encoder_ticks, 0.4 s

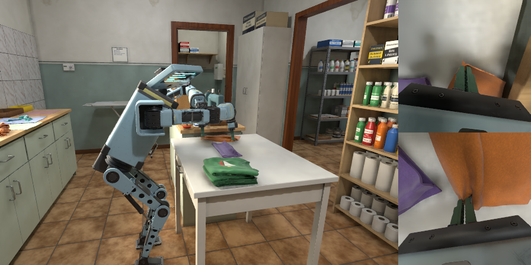R joints 121 -3 -92 52 81 -86 -103, 639 21 852, 17 -6 -98, 35 94 0, 5. L joints 148 28 -120 119 -79 63 65, 434 107 864, 5 -2 -100, 31 95 0, 3. Torso joints 341. Base. Camera 28 -1446 1291, 23 94 -25, 97 -23 1
3422,2011,1003,2645,2964,1074,871,5,3736,2365,680,3405,1148,2768,2790,3,341,0,0,2048

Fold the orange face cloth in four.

3478,1994,1048,2599,3006,995,884,2,3769,2427,753,3450,1152,2821,2713,0,341,0,0,2048
